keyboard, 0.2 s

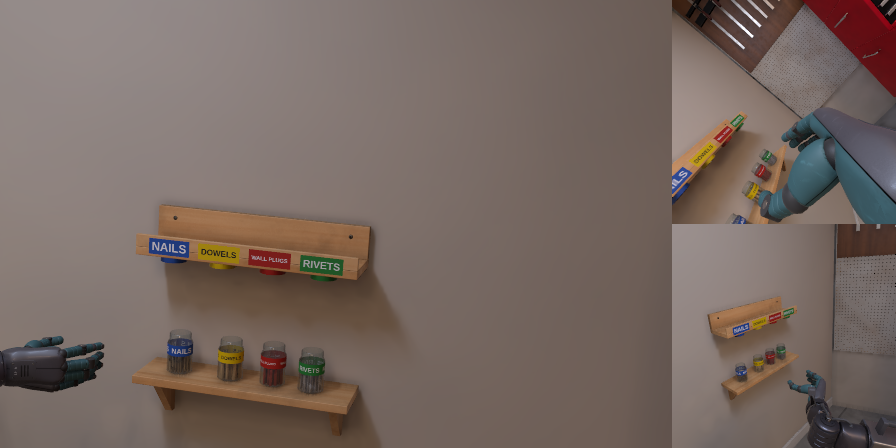R -421 511 1486, 38 0 92, 92 0 -38, 72, tips 15 4 122, 21 91 122, 4 91 123, -12 92 120, -27 92 103. Base. Camera 1588, 1 17 98, 100 -7 0

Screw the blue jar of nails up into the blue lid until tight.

> f19 s1
